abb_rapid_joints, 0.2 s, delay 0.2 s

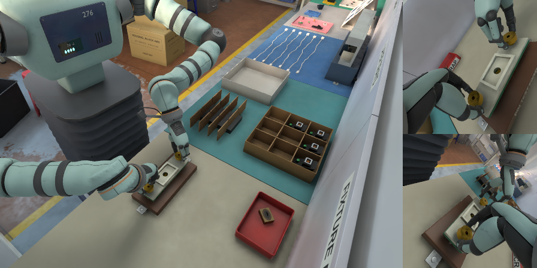R joints 52 40 -46 83 119 -89 -38, 476 -112 71, 0 0 -100, -21 98 0, 16, tips 13 19 104, 13 60 105, 6 36 62. L joints 66 37 -76 110 57 -90 107, 457 28 71, -1 0 -100, -98 20 1, 16, tips 13 -19 104, 12 -60 106, 5 -37 62. Torso joints 276. Base. Camera 817 -309 657, -45 55 -71, 75 66 3
T_ROB_R: MoveAbsJ [51.7,39.7,-45.6,82.8,118.6,-89.0,-38.0], vmax, fine, tool0;
T_ROB_R: g_MoveTo 16.0;
T_ROB_R: Set_thumb [12.5,19.4,104.1];
T_ROB_R: Set_index [12.9,59.8,105.4];
T_ROB_R: Set_middle [5.5,36.1,61.8];
T_ROB_L: MoveAbsJ [65.6,36.7,-76.4,109.6,56.6,-90.2,107.2], vmax, fine, tool0;
T_ROB_L: g_MoveTo 16.5;
T_ROB_L: Set_thumb [12.6,-19.2,104.5];
T_ROB_L: Set_index [12.3,-59.8,105.8];
T_ROB_L: Set_middle [5.3,-36.8,62.1];
Set_torso [275.5];
Set_base [0.0,0.0,0.0];

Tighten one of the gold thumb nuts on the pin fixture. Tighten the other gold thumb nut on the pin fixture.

T_ROB_R: MoveAbsJ [56.2,36.4,-47.9,74.9,128.2,-100.9,-49.7], vmax, fine, tool0;
T_ROB_R: g_MoveTo 0.0;
T_ROB_R: Set_thumb [13.0,27.6,103.2];
T_ROB_R: Set_index [13.9,50.1,103.5];
T_ROB_R: Set_middle [5.5,36.2,60.5];
T_ROB_L: MoveAbsJ [63.9,30.8,-74.0,107.3,62.0,-109.7,128.8], vmax, fine, tool0;
T_ROB_L: g_MoveTo 0.0;
T_ROB_L: Set_thumb [13.3,-28.4,102.6];
T_ROB_L: Set_index [14.3,-47.5,102.9];
T_ROB_L: Set_middle [5.3,-36.7,60.2];
Set_base [-0.1,-0.1,0.0];
